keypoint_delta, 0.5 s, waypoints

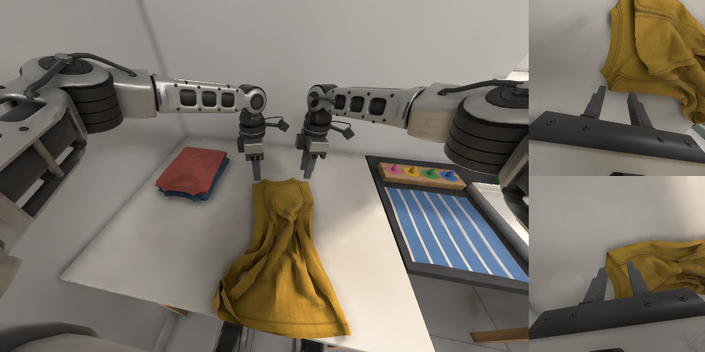R 128 370 400, -6 99 -15, 4 -15 -99, 36. L -22 369 392, 6 99 -15, 4 -15 -99, 39. Base. Camera 438, 0 70 71, 100 0 0

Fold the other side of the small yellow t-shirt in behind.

R499550497509500516511504506 L500550498493505511492499511 B500500500
